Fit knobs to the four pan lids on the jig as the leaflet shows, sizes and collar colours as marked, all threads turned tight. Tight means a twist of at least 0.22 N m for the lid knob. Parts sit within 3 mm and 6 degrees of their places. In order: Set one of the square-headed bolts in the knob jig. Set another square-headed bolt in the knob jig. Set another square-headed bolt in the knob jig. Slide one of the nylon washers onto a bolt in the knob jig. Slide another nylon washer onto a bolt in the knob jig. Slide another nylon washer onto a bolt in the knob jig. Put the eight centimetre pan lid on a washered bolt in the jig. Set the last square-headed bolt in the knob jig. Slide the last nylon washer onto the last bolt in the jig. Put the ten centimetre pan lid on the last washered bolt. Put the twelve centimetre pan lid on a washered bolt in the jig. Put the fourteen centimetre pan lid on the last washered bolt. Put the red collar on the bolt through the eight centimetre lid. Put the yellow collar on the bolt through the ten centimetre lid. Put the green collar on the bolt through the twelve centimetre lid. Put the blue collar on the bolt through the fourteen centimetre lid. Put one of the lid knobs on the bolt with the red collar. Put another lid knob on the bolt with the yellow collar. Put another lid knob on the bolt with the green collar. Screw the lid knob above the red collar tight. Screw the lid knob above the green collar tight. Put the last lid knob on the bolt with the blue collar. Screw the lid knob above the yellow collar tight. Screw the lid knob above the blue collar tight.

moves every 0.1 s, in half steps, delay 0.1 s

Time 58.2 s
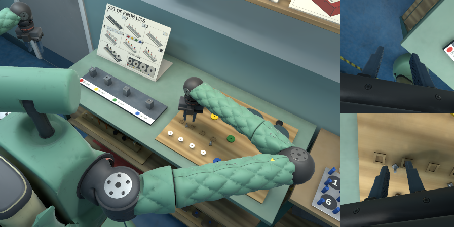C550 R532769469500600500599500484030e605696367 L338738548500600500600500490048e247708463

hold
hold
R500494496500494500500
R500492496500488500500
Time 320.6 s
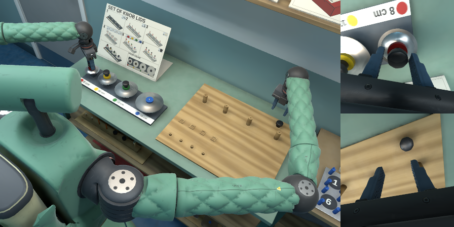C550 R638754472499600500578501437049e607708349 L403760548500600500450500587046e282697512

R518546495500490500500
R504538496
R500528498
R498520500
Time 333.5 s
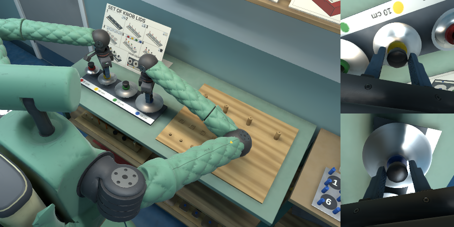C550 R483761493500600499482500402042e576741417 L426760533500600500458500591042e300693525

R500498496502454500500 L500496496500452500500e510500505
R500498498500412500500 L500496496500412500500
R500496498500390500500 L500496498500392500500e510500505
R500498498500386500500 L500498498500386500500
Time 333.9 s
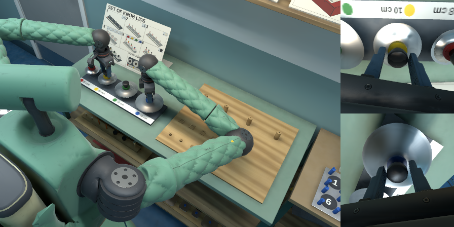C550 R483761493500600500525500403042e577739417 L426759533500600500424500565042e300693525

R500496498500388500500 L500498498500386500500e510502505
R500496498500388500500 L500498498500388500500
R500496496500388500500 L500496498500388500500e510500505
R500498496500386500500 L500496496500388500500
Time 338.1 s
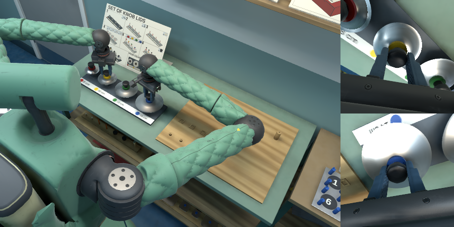C550 R483761494500600500433500574031e583719417 L426760533500600500598500479032e300693525

R498498496500614500500e494518506 L500498496500614500500e508500503
R498498496500612500500 L500498496500612500500
R498498496498612502500 L500498496500612502500
R498498496498614502500 L500498496500614502500e511502507
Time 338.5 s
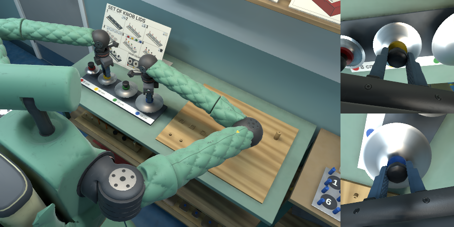C550 R484761493501600501509499600031e582723417 L426760533500600501550500414032e300693525

R498498496500612502500 L500498496498612500500
R498498496500612502500 L500498496498612500500e510500505
R498498496500612502500e494524504 L500498496500612500500
R498498496500614502500 L500498496500616500500
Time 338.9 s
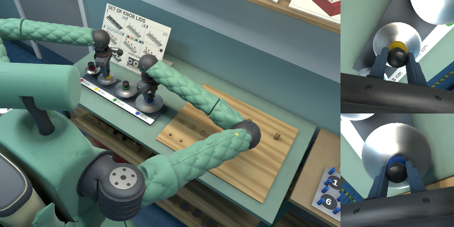C550 R484761493500600500580499560031e581727417 L426760533500600500470500405032e300693525

R498498498500614502500 L500498496500616500500e508500505
R498498498500614502500 L500498496500614500500
R498498498500614502500 L500498496500612500500
R498498498500612502500e492524501 L500498496500612500500e508500505
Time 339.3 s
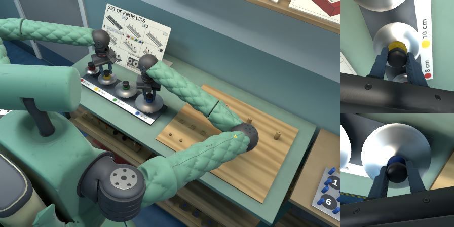C550 R484761493501600500598499479031e580731417 L426760533500600500408500460032e300693525

R498498498502614502500 L500498498500614500500
R498498498502614500500 L500498498500614500500
R498498498502614500500 L500498498500614500500e508504505
R498498498502612502500 L500498498500612500500
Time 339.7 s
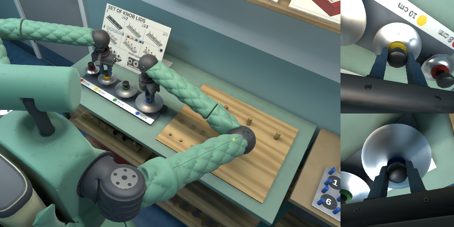C550 R484761493501600500550500414031e578736417 L426760533500600500409500541032e300693525

R498498498502604502510 L500498496500604500510e508496505
R498498498500566502500 L500498496500566500500
L500498496500526500500
R498498500502504500500
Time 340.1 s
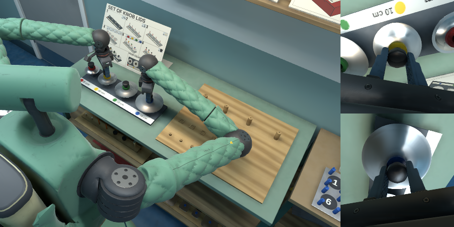C550 R484761493500600500484500401033e576742417 L426760533500600500456500590040e300692525

R500496498502492500500 L500496498500492500500
R500496496500454500500e504482502 L502496498500452500500
R502496496500412500500 L502496498500412500500
R502496498500392500500 L500496496500392500500
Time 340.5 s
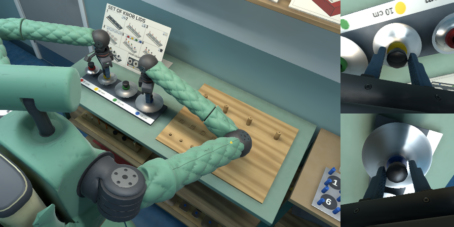C550 R483761493500600500496500400041e577740417 L426760533500600499446501584042e300692525

R500498498500386500500 L500498496500386500500
R500496498500384500500 L500496498502384500500e510498505
R500498498500386500500 L500496498500386502500
R500498498500388502500 L500494498500388500500
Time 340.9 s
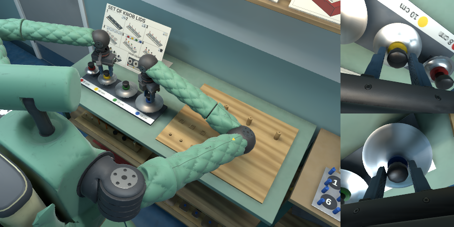C550 R483761493500600500571500429041e579734417 L426760533500600500401500517042e300693525

R500496498500388500500e506476502 L500498498500388500500e508502505
R500496496500386500500 L500498498500386500500
R500496496500386500500 L500496496500386500500
R500498498500386500500 L500496496500386500500e510504505
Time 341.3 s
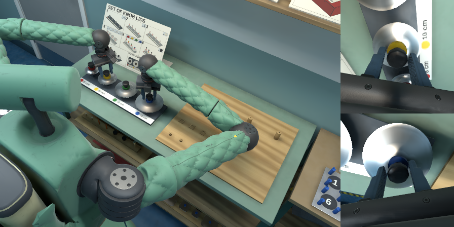C550 R483761493500600500600500503041e580729417 L426760533500600500420500439042e300693525

R500498498500386500500 L500496498500386500500
R500498496500388500500 L500496498500388500500e510498505
R500496498500386500500 L500496498500386500500
R500496498500386500500 L500496496500386500500
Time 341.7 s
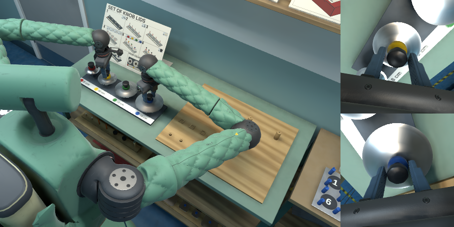C550 R483761493500600500564500576041e581725417 L426760533500600500492500400042e300693525

R500498496500388500500 L500498496500388500500e508502505
R500498496500386500500e502480504 L500498498500386500500
R500496498500388500500 L502496498500388500500
R500496498500388500500 L500496496500388500500
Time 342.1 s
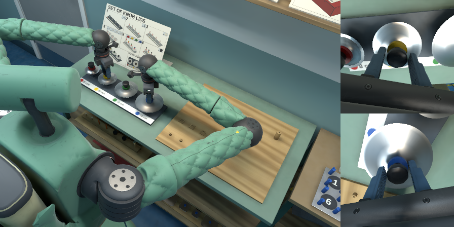C550 R483761493500600499485501599041e582721417 L426760533500600500569500428042e300693525

R500498498500388500500 L500498496500388500500e506500504
R500496498500388502500 L500496498500388500500
R500496498500388502500 L500496498500388500500
R500498496502388500500e500486502 L500498496500388500500
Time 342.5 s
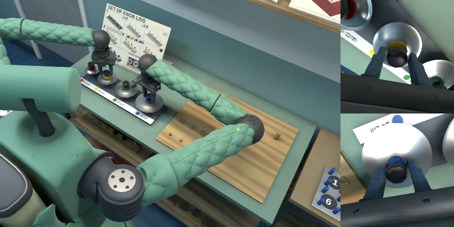C550 R483761493500600499417501555041e583718418 L426760533500600500600500503042e301693525

R500498496502386500500 L500496498500386500500
R500496496500386500500 L500496498500386500500e508498505
R500496498500394500500 L500498498500394500500
R500496498500434500500 L500496498500434500500
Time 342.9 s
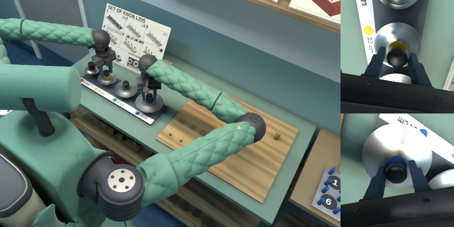C550 R483761493500600500403500475041e583715417 L426760533500600500565500576042e300693525

L500496496500476500500
hold
R500498498500500500460 L500496496502500500460
R500498498500500500460 L500496498500502500460
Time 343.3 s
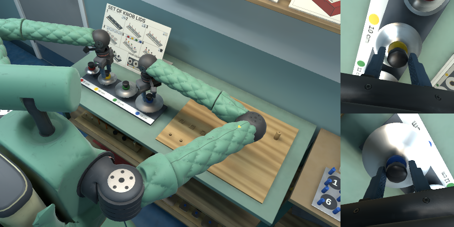C550 R483761493500600500414500448041e583714418 L426760533500600499539501592042e300693525

R500498496500500500460 L500498498500502500460
R500498496500500500490 L500498498500500500468
R500498496500500500490
R500498496500500500490
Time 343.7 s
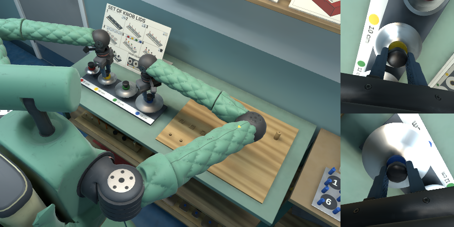C550 R483761493500600500415500448032e583714418 L426760533500600499540501592032e300693525

hold
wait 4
R500498498500546500500 L500498498502546500500
R500498498500594500500 L500498498502594500500e506500504
R500498496500612500500 L502498498500612500500
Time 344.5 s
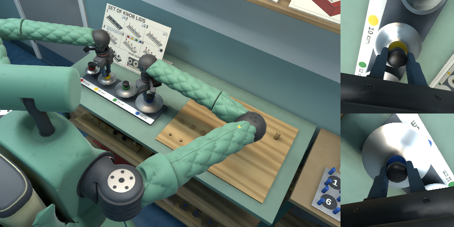C550 R483761493501600500409500459032e583715418 L426760533500600500551501586032e300693525

R500498496500616500500 L502498498500614500500
R500498496500612500500e496518502 L502498498500612498500e508500503
R500498496500616500500 L502498496500616498500
R498498496500614500500 L502498496500612498500
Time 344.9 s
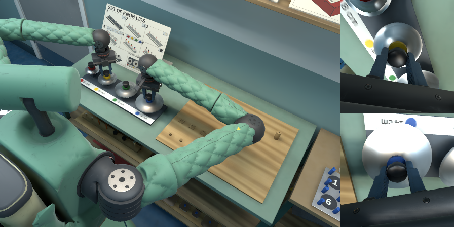C550 R483761493500600500408501540032e583718417 L426760533500600500598501520032e301693525

R498498496500614502500e496514504 L502498496500614500500e507502507
R498498498500614502500 L502498496500614500500
R500498498500614500500 L502498496500612498500e504500502
R498498498500612500500 L502498496498612498500
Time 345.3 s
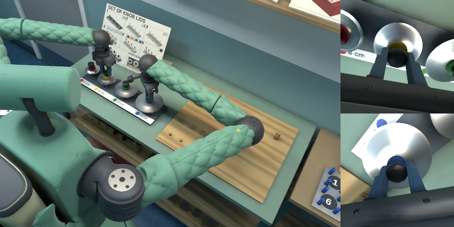C550 R483761493500600500469500595032e583720417 L426760533499600500580501440032e301693525

R498498496500612500500 L500498496500612500500
R498498496500614502500 L502498494500614500500e507500507
R498498496500614502500 L502498494500614500500
R498498496500614502500 L500498494498616500500
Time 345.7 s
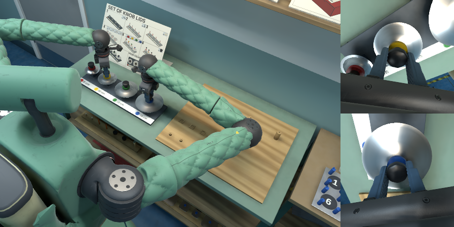C550 R484761493500600500549500587032e582724417 L426760533500600501512501401032e300693525

R498500498500614502500 L500498496498614500500e506504502
R498498498500612502500e492528505 L500498496498612500500
R498498498500616500500 L500498496500616500500
R498498498500612500500 L500498496500614500500
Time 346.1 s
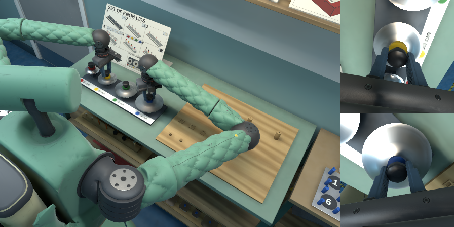C550 R484761493500600500598500521032e581728417 L426760533500600500433500426032e300693525

R498498498502612502500 L500498496500612500500
R498498498502614502500 L500498496500614500500
R498498498500612502500 L500498496500612500500e508498505
R498498498500612502500e492524501 L498498496500612500500
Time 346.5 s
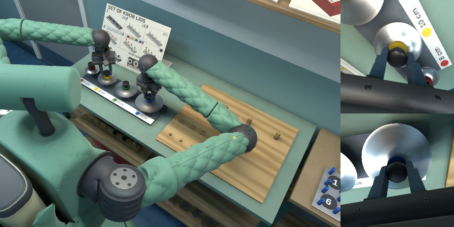C550 R484761493501600500581499442032e579733417 L426760533501600500400501501032e300694525

R498498498502612502500 L498498496500612502500
R498498498502612500500 L500498496500612502500
R498498498502608500510 L500498498500606500510
R498498498502566500500 L500498498500566500500
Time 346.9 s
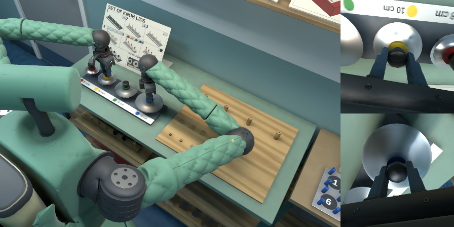C550 R484761493501600500511500401032e578738417 L426760533500600500433500575032e300693525

R498498498500524502500
R500498498500504502500 L500498498500504500500
R502496498500492500500 L500496498500492500500e510496505
R502496498502452500500 L500496496502454500500e508494505
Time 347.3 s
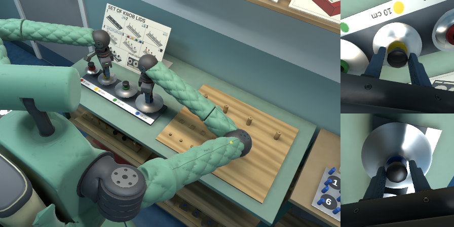C550 R483761493500600500481500402042e577741417 L426760533500600499458501591042e300694525

R500496498502410500500 L500496496502412500500
R500498496500390500500 L500496496500390500500
R498498498500388500500 L500496498500386500500e510500505
R500496498500386500500 L500498498500386500500
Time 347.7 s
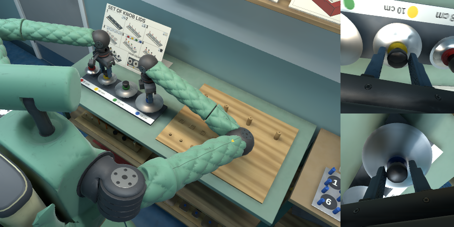C550 R483761493500600500534500406042e578737417 L426760533500600500418500557042e300693525

R500496498500384500500 L500496498500386500500
R500498496500388500500e506474502 L500496498500386500500e508500505
R502498496500386500500 L500496498500384500500
R502496498500388500500 L502496496500388500500
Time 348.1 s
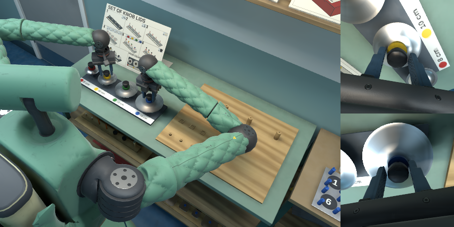C550 R483761493500600500593500463042e580732417 L426760533500600500403500476042e300693525

R500496498500388500500 L500498496500388500500e510502505
R500496498500388500500 L500498498500388500500
R500498496500384500500 L500496498500386500500
R500498498500386500500 L500496498500386500500e508502505
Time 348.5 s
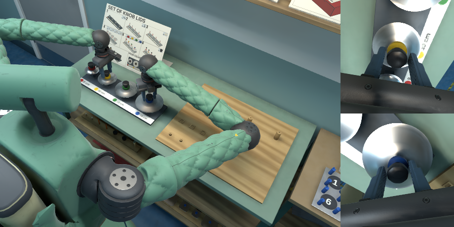C550 R483761493500600500590500544042e581727417 L426760533500600500452500412042e300693525

R500496498500386500500 L500496496500386500500
R500496498500386500500 L500496496500386500500e508498505
R500498496500388500500 L500498498500388500500
R500498496500388500500e500480506 L500496498500388500500
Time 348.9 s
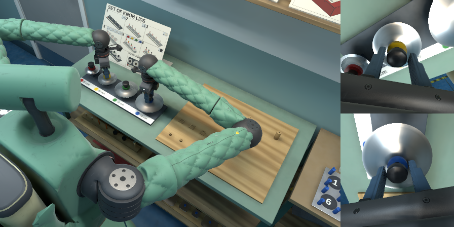C550 R483761493500600500527500596042e582723417 L426760533500600500534500406042e300693525

R500496498500386500500 L500496498500386500500
R500496498500386500500 L500496496500386500500e508496505
R500498498502388500500 L500498496500388500500
R500496498502386500500 L502496498500386500500
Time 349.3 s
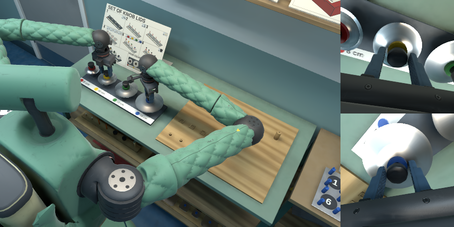C550 R483761493500600499447501585042e583719417 L426760533500600500592500462042e300693525

R500496496500386500500 L500498498500386500500e506500504
R500498496500386500500 L500498498500386500500
R500498498500386500500e500488502 L500496496500386500500
R500496498500386500500 L500496496500386500500
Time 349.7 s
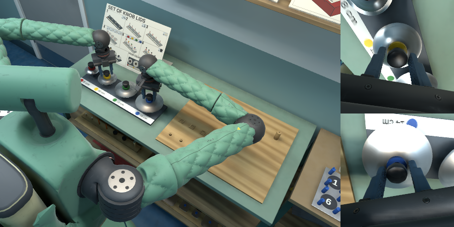C550 R483761493500600500401500517042e583717417 L426760533500600500590500543042e301693525

R500496498500396500500 L500496496500396500500
R500500496500436500500 L500498498500436500500
R500498498500476500500 L500496498500476500500
hold
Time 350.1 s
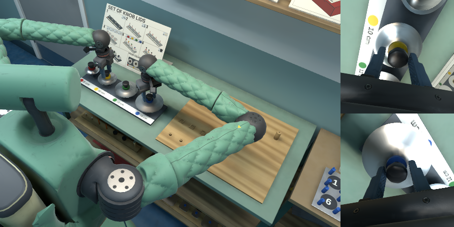C550 R483761493501600500414500450042e583714417 L426760533500600500541501591042e301693525

R500496496500502500460 L500496496502500500460
R500496496500502500460 L500496498502502500460
R500498496500500500467 L500496498500502500460
hold
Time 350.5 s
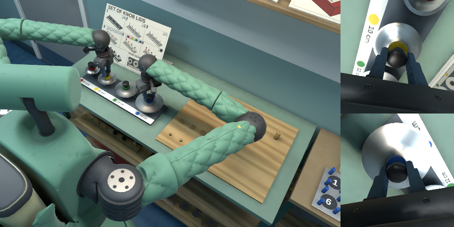C550 R483761493501600500414500448032e583714417 L426760533500600500540500592032e301693525

hold
hold
R500498498500546500500 L500498498500546500500
R500498498500594500500e498514502 L500498498500592500500e510500505
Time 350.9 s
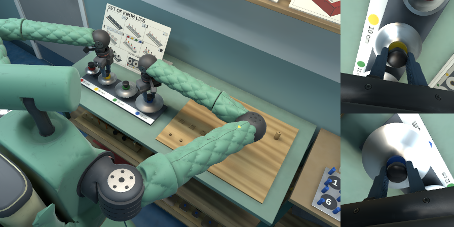C550 R483761493501600500413500451031e583714417 L426760533500600500543500590032e300693525

R500498496500612500500 L500498498500610500500
R500498496500612500500 L502496496500612500500
R500498496500612500500 L502496496500612500500e506498504
R500498496500612500500e496512504 L500498496500612498500
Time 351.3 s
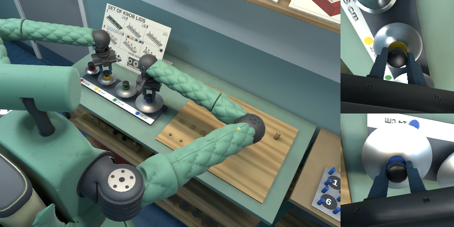C550 R483761493500600500405500531031e583717417 L426760533499600500595501530032e301693525

R498498496500612500500 L500496496500614498500
R498498496500614500500 L502498496500614500500
R498498496500614500500 L502498496500614500500
R500498498500612502500 L502498496500612500500
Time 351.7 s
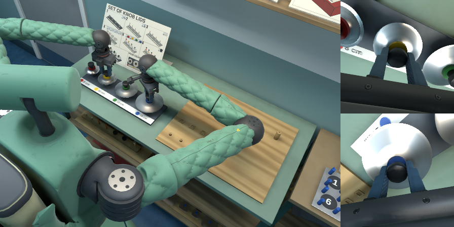C550 R483761493500600500459500591031e583719417 L426760533500600500587501450032e301692525

R500498498500614502500 L500498496500614500500e508504505
R498498496500614500500 L500498496500614500500
R498498496500616500500 L500498496498616500500e510500505
R498498496500614502500 L500498496498614500500
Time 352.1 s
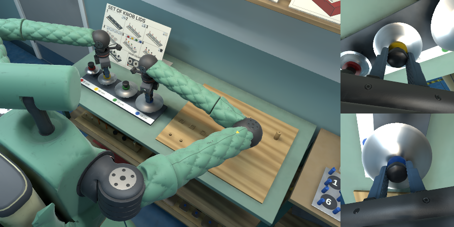C550 R484761493501600500540500592031e582723417 L426760533500600501521501402032e300693525

R498498496500614502500 L500496496500614500500
R498498496500614502500e494520506 L500496496500614500500e507500507
R498498498500614502500 L500498496500614500500
R498498498500612502500 L500498496500612500500
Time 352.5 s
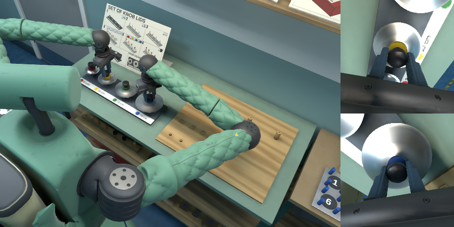C550 R484761493500600501595500532031e581727417 L426760533500600500441500419032e300693525

R498498498500614502500 L500498496500614500500e508498505
R498498498500612502500 L500498496500612502500
R498498498500614502500 L500496496500614502500
R498498498500612502500 L500498496500612500500e508502505
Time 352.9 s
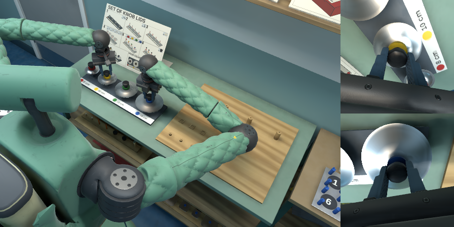C550 R484761493500600500587499450031e580732417 L426760533500600500400500490032e300693525

R498498498502612500500 L500498496500612500500
R498498498502614500500e490526501 L500498496500614500500
R498498498502612502500 L500498498500614500500
R498498498502606502510 L500498498500608500510e510500505
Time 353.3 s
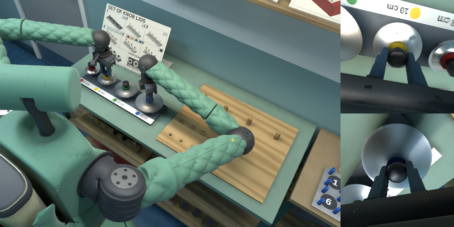C550 R484761493501600500522500402031e578737417 L426760533500600500425500567032e300693525

R498498498502568500500 L500498498500566500500
L500496498500524500500
hold
R502496498500492502500 L500496496500492500500
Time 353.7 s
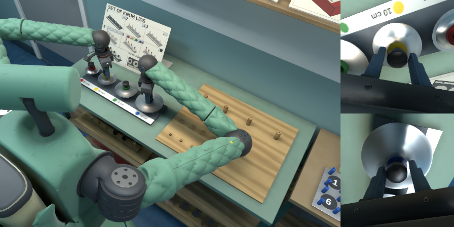C550 R483762493501600500482500402041e577741417 L426760533500600500458500591042e300693525

R502496498500456502500 L500496496500456500500
R500496498500416500500 L500496498500418500500
R500496498500396500500 L500496498500398500500e510502505
R500498498500392500500 L500498496500394500500
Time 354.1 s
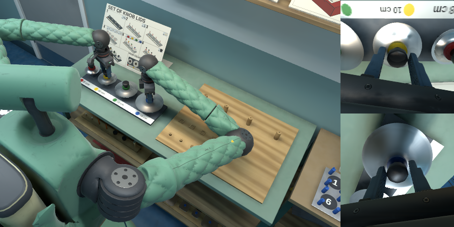C550 R483761493500600500523500403041e578739417 L426760533500600500426501567042e300693525

R500498498500392500500 L500498496500394500500e512500505
R500498496500392500500 L500498498500394500500
R500496496500394500500e508476503 L500496498500396500500e510498505
R500496496500392500500 L500496498500394502500
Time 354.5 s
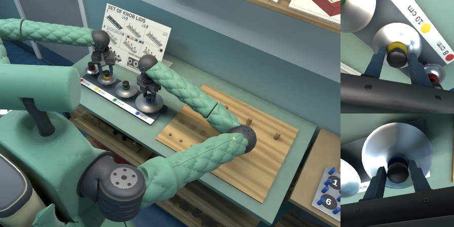C550 R483762493500600500585500448041e579734417 L426760533501600500400501495042e300693525

R500498498500394500500 L500496496500396502500
R500496498500394502500 L500498496500394500500
R500496498500392500500 L500496498502394500500e508502505
R500498496500390500500 L500496498500392500500
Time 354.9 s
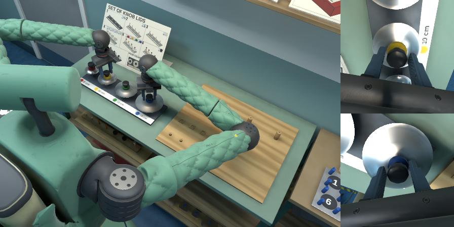C550 R483761493500600500597500524041e581729417 L426760533500600500432500426042e300694525

R500498496500392500500 L502496498500394500500e508494505
R500496498500394500500e502484504 L500498498500396500500
R500496498500394500500 L500496498500396500500
R500496498500394500500 L500496496500394500500
